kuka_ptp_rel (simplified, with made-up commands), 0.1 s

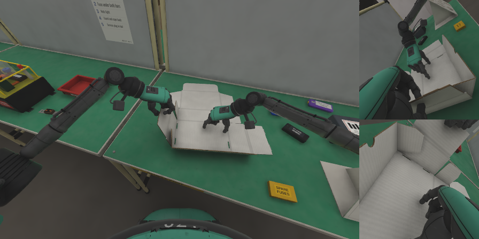R joints 53 52 -66 91 93 -54 -51, 480 -160 16, 1 0 -100, 25 97 0, 53, tips 16 1 124, 15 93 125, 6 44 74, -10 40 66, -22 39 59. L joints 44 37 -41 99 88 -69 -46, 467 52 130, 3 -22 -98, -10 97 -22, 0, tips 16 -31 111, 21 -44 102, 6 -45 63, -10 -44 57, -22 -42 51. Torso joints 280. Base. Head 0 46. Camera 113 2 529, 63 0 -77, 0 -100 0

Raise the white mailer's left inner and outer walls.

R: PTP_REL {A1 -0.01, A2 0.04, A3 0.00, A4 0.07, A5 -0.02, A6 0.02, A7 0.04}
R: GRIP(37.4)
L: PTP_REL {A1 -1.27, A2 -1.44, A3 0.50, A4 -0.10, A5 0.80, A6 2.06, A7 -1.11}
